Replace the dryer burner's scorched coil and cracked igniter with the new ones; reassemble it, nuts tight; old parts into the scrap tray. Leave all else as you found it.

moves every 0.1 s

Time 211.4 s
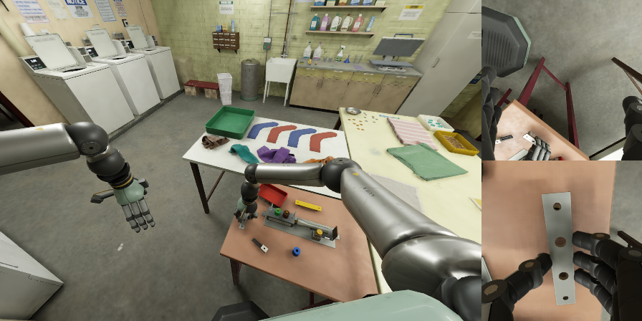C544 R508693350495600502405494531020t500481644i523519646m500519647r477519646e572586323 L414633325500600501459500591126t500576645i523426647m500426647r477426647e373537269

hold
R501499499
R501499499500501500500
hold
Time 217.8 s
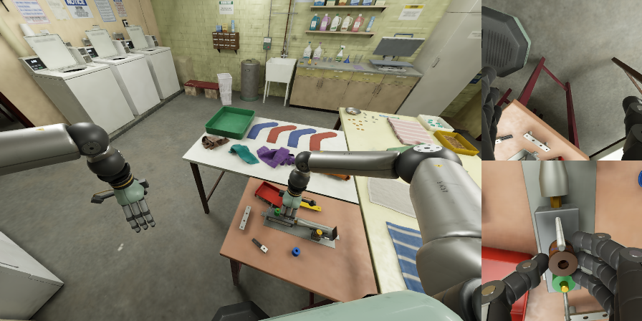C544 R557678349498600494468494406026t500479644i523519646m500522647r477517646e608567314 L414634325500600501458500591126t500576645i523426647m500426647r477426647e372537269

R500479499m500494499r500499500
R500484499t500505499i500499500
R500492499r500498500
Rm500493498
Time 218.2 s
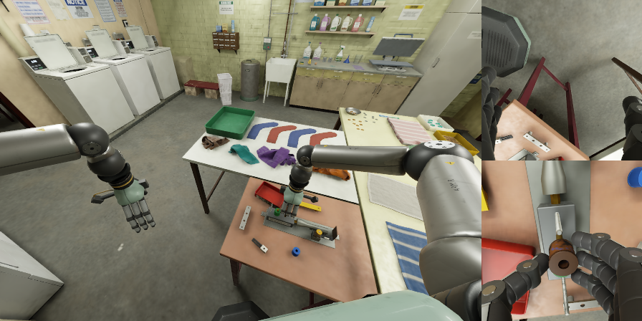C544 R557672349498600494468494406025t500479645i523519646m500522647r477516646e610564313 L413634325500600501459500591126t500576645i523426647m500426647r477426647e372537269

Rt500505499i500498500
Rm500492498
R500492499
R500479499
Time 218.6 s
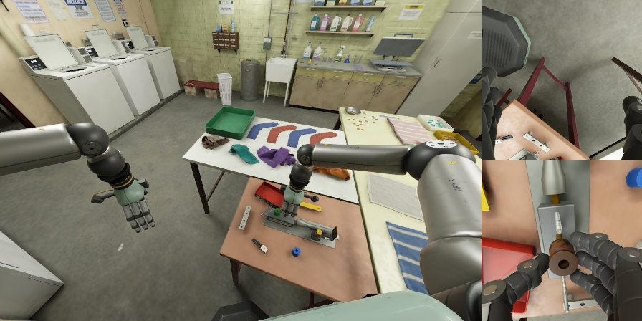C544 R557670349498600494468494406025t500479645i523517646m500522647r477515646e610564313 L414634325500600500459500591126t500576645i523426647m500426647r477426647e372537269

R498473503500499500500
R496476509500496500500m500494499
R493484517500492499500t500504499
R490493523500489499500t500503499i500501500
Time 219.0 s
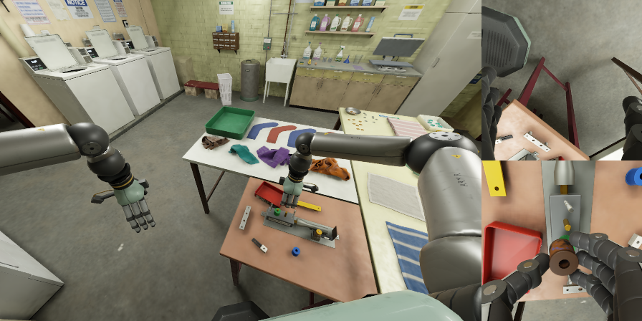C544 R554661354499600494476494403025t500479645i523517646m500522648r477515646e608559315 L413634325500600501458500591126t500576645i523426647m500426647r477426647e372537269

R487500530500485500500m500494498
R485506535500482500500t500502499r500501500e461499522
R484514538500482500500i500501500
R484522540501482500500m500493498
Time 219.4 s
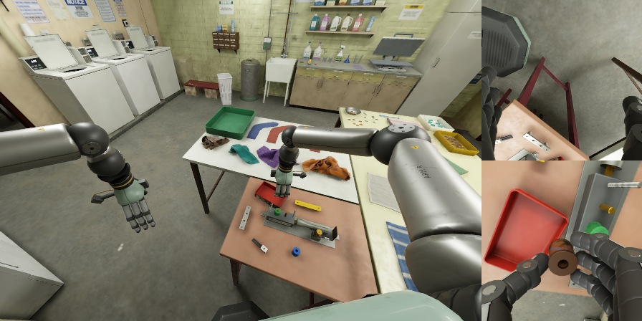C544 R548665370500600493501493400025t500478645i523518646m500521647r477516646e593559322 L414634325500600501459500591126t500576645i523426647m500426647r477426647e372537269

R485530538501482500500t500506499i500499500m500493498r500499500
R485535538500483500500t500507498
R487532533500485500500m500493498
R490525526501487500500e437528501
